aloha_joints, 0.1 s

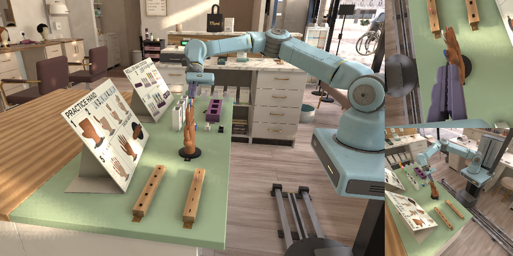R joints 50 72 78 77 -52 82 79, 648 -52 237, -1 67 -74, 100 0 -1, 1. Torso joints 560. Base. Camera 495 876 514, 14 -91 -40, -99 -16 0
[0.879, 1.263, 1.359, 1.336, -0.907, 1.439, 1.377, 0.01, 0.560, 0.000, 0.000, 0.000]

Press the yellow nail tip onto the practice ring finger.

[0.881, 1.266, 1.357, 1.342, -0.905, 1.427, 1.387, 0.00, 0.560, 0.000, 0.000, 0.000]
